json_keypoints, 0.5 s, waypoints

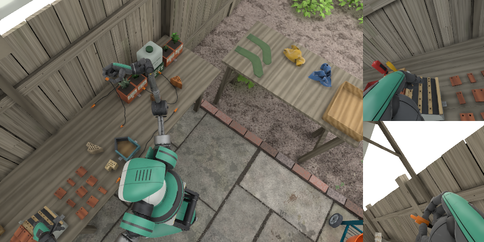R 440 -358 667, 31 93 -20, 93 -24 29, 0, tips 18 36 105, 19 58 109, 6 45 63, -10 43 56, -22 42 51. L 490 336 307, -1 -23 -97, -100 1 1, 96, tips 15 12 123, 21 -106 124, 4 -106 125, -13 -107 122, -28 -104 102. Base. Camera -45 193 1678, 6 -42 -91, -95 -31 8
{"right": {"points": [403.3, -470.0, 690.9, 430.9, -355.7, 664.5, 449.7, -360.7, 670.4], "thumb": [17.8, 36.1, 105.4], "index": [18.5, 58.2, 108.9], "middle": [6.4, 44.8, 63.0], "ring": [-10.4, 42.8, 55.9], "little": [-22.1, 42.0, 50.8]}, "left": {"points": [491.2, 363.9, 423.5, 431.8, 336.6, 307.3, 547.8, 335.9, 306.1], "thumb": [15.1, 12.0, 123.1], "index": [21.1, -105.7, 124.2], "middle": [4.0, -106.2, 125.3], "ring": [-12.5, -106.9, 121.5], "little": [-28.1, -104.4, 102.2]}, "base": [0.0, 0.0, 0.000]}

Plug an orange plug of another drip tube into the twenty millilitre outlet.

{"right": {"points": [403.6, -470.3, 690.8, 431.3, -356.1, 664.4, 449.8, -361.0, 670.2], "thumb": [20.7, 60.6, 89.0], "index": [25.5, 29.1, 80.8], "middle": [6.4, 44.3, 63.7], "ring": [-9.8, 41.6, 56.4], "little": [-21.5, 41.6, 51.1]}, "left": {"points": [490.6, 363.1, 423.7, 431.7, 336.4, 307.2, 547.7, 336.0, 306.4]}, "base": [-0.1, -0.1, 0.000]}
